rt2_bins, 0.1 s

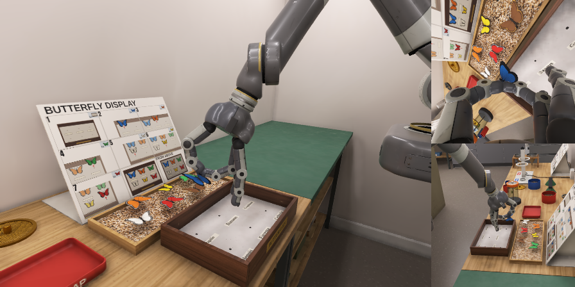R 483 391 934, 32 32 -89, -76 -48 -44, 0, tips 0 -10 158, 30 94 176, 0 6 160, -30 94 176. Base. Camera 132 819 1156, 57 -78 -26, -80 -60 5

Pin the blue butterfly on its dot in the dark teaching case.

0 124 136 125 119 138 126 255 128 128 128 128 128 128 128 128 128 128 128 128 128 128 128
